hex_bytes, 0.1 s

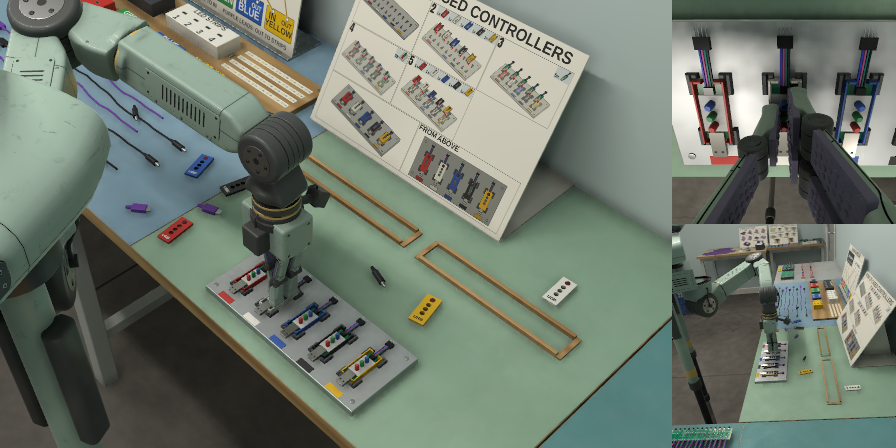R -81 968 882, -2 100 -2, 69 0 -73, 5. Base. Camera 1006, 0 69 72, 100 0 0

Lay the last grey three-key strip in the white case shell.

7F880080080680B801FFF800800800
